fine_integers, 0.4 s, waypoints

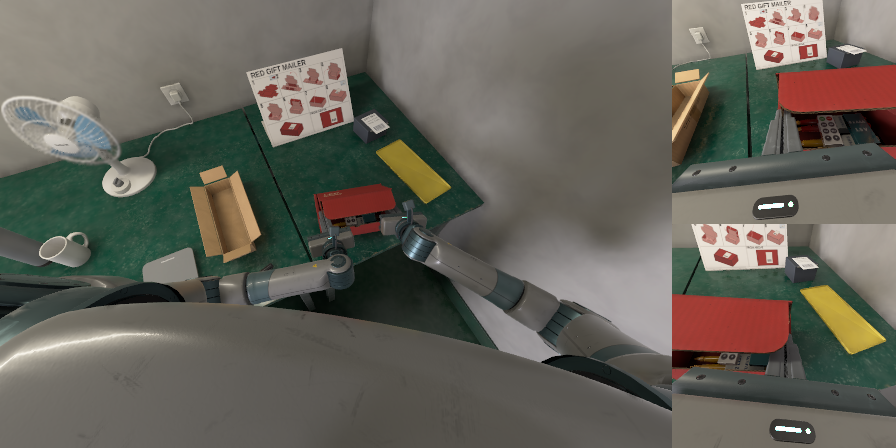R 597 -90 117, 79 27 -56, 28 -96 -6, 2. L 519 120 116, 84 35 -42, 41 -91 6, 2. Base. Camera 118 9 830, 46 8 -88, 16 -99 0
59662,-9029,11655,-25939,-3319,-13682,183,51904,11980,11631,-24419,-5661,-15845,183,0,0,0

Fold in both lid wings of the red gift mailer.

59369,-9055,11227,-25702,-3279,-14038,16,51499,11770,11144,-24147,-5667,-16223,4,-11,-1,-3
